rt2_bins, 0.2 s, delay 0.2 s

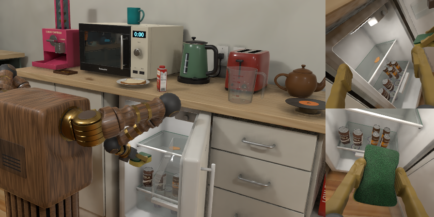R 417 -177 595, 83 -7 -55, -9 -100 0, 47. L 401 92 734, 63 -78 -7, -75 -57 -33, 100. Camera -761 -1001 1237, 83 49 -27, 52 -85 3

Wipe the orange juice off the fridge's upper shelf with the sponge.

0 128 128 128 128 128 128 138 128 128 128 128 128 128 0
